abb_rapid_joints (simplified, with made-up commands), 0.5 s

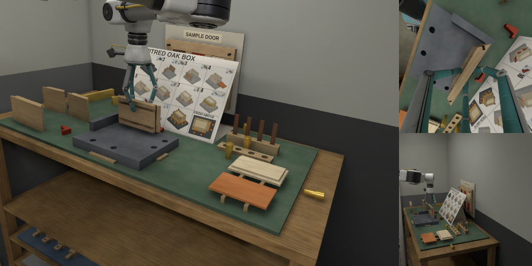R joints 81 63 -92 118 81 -83 76, 504 -298 125, 0 0 -100, 94 -35 0, 25, tips 0 -17 200, 18 10 200, -17 11 200. Torso joints 473. Base. Camera -431 -625 456, 92 11 -39, 15 -99 8
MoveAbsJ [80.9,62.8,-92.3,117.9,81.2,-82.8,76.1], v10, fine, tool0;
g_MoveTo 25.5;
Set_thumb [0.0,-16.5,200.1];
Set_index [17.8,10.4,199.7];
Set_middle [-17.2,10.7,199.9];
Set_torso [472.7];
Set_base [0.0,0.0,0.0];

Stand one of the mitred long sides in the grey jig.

MoveAbsJ [80.0,60.8,-92.5,115.4,81.1,-82.2,75.9], v40, fine, tool0;
g_MoveTo 10.9;
Set_thumb [0.0,-5.5,196.8];
Set_index [15.6,2.0,198.2];
Set_middle [-14.6,1.8,198.1];
Set_base [0.0,-0.2,0.0];
